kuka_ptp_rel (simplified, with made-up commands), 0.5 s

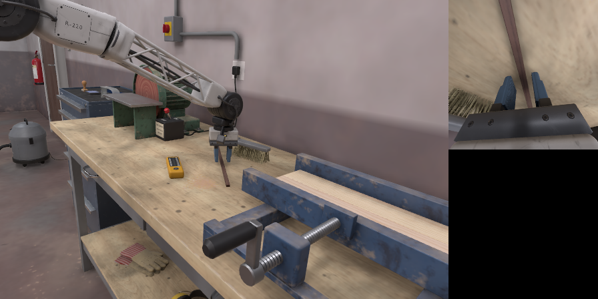R joints -6 40 13 63 0 64 -56, 1116 109 25, 0 0 -100, -88 48 0, 32. Camera 546 -706 379, 55 78 -31, 82 -56 5

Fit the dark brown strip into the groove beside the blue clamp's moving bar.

PTP_REL {A1 0.01, A2 0.19, A3 0.19, A4 0.05, A5 0.00, A6 -0.44, A7 0.00}
GRIP(0.0)
